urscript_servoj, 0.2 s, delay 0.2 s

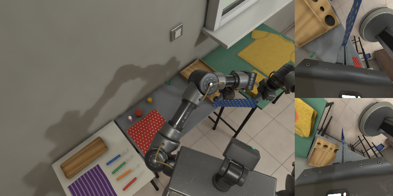R joints 111 12 -118 69 -65 39 43, 620 -121 974, -8 24 -97, -95 -32 0, 2. L joints 119 -10 -130 72 -73 42 -89, 558 70 973, -8 25 -97, -95 -32 0, 2. Torso joints 674. Base. Camera -121 108 2083, 42 29 -86, 37 -92 -12
servoj([1.9371, 0.2128, -2.0584, 1.1997, -1.1309, 0.6745, 0.7425]) # right
rq_move(251) # right
servoj([2.0685, -0.1802, -2.2713, 1.2583, -1.2730, 0.7275, -1.5507]) # left
rq_move(251) # left
set_torso([0.674])
set_base([0.000, 0.000, 0.0000])

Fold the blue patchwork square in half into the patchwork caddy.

servoj([1.9262, 0.1873, -2.0799, 1.1477, -1.1292, 0.7006, 0.7187]) # right
rq_move(248) # right
servoj([2.0573, -0.1906, -2.2918, 1.2261, -1.2708, 0.7421, -1.5743]) # left
rq_move(249) # left
set_base([0.022, 0.000, -0.0075])
